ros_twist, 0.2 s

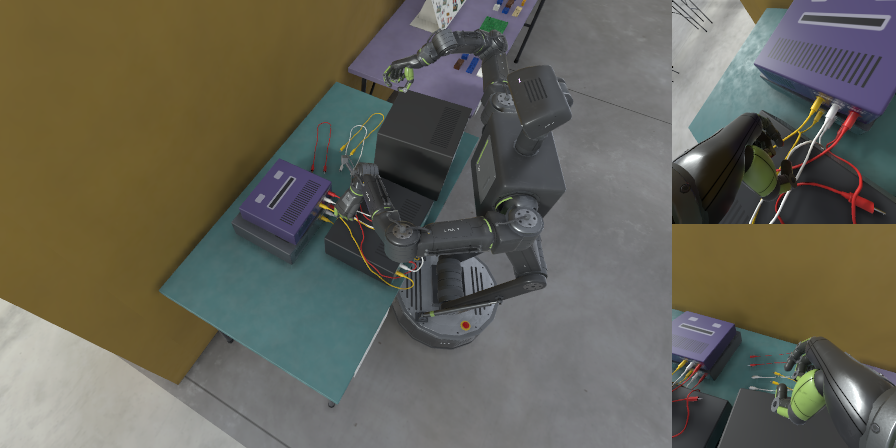R 380 -338 414, 21 37 -91, 87 -50 -1, 11, tips 17 29 106, 17 66 108, 6 44 74, -10 40 66, -21 39 59. L 505 12 161, -21 -24 -95, -73 -60 32, 11, tips 17 -29 106, 17 -66 108, 7 -43 74, -10 -41 66, -21 -39 60. Base. Camera 483 800 1391, 5 -51 -86, -100 -9 0

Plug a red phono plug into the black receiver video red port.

right_twist: {linear: {x: 0.000, y: 0.000, z: 0.000}, angular: {x: 0.00, y: 0.00, z: 0.00}}
right_gripper: {position: 0.011}
right_thumb: {thumb_x: 0.000, thumb_y: 0.000, thumb_z: 0.000}
right_index: {index_x: 0.000, index_y: 0.000, index_z: 0.000}
right_middle: {middle_x: 0.000, middle_y: 0.000, middle_z: 0.000}
right_ring: {ring_x: 0.000, ring_y: 0.000, ring_z: 0.000}
right_little: {little_x: 0.000, little_y: 0.000, little_z: 0.000}
left_twist: {linear: {x: -0.101, y: 0.006, z: -0.002}, angular: {x: 0.13, y: -0.15, z: -0.69}}
left_gripper: {position: 0.011}
left_thumb: {thumb_x: 0.000, thumb_y: 0.000, thumb_z: 0.000}
left_index: {index_x: 0.000, index_y: 0.000, index_z: 0.000}
left_middle: {middle_x: 0.000, middle_y: 0.000, middle_z: 0.000}
left_ring: {ring_x: 0.000, ring_y: 0.000, ring_z: 0.000}
left_little: {little_x: 0.000, little_y: 0.000, little_z: 0.000}
cmd_vel: {linear: {x: 0.000, y: 0.000}, angular: {z: 0.00}}
